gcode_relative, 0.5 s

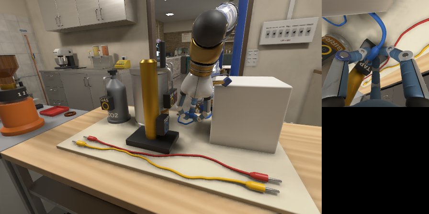R 624 31 919, -23 -20 -95, 96 9 -26, 17, tips 0 -19 146, 15 8 145, -11 8 145. Base. Camera 1065 135 1114, -85 -41 -34, -42 91 -4

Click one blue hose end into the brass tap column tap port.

G91 G1 X8.8 Y-6.6 Z-48.3 A-0.1 B0.8 C0.1 S1.7
M100 (thumb) 0.0 2.0 -2.0
M100 (index) -5.0 -2.0 -4.0
M100 (middle) 4.3 -3.7 -3.1
